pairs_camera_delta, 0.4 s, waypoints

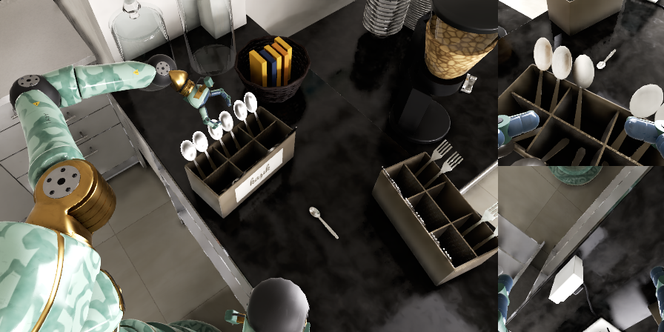R 39 248 586, 5 54 84, 16 -84 52, 83, tips 0 -50 96, 0 49 97. L -51 -117 927, 80 51 32, -33 81 -49, 48, tips 0 30 85, 0 -29 86. Camera 956, -5 -53 -84

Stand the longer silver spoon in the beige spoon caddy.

R: position x=+0 y=+0 z=+0 | L: position x=-17 y=-9 z=-4 rotation rx=-0.1 ry=+0.0 rz=+0.0 grip=-1 thumb thumb_x=+0 thumb_y=-1 thumb_z=+0 index index_x=+0 index_y=+0 index_z=+0
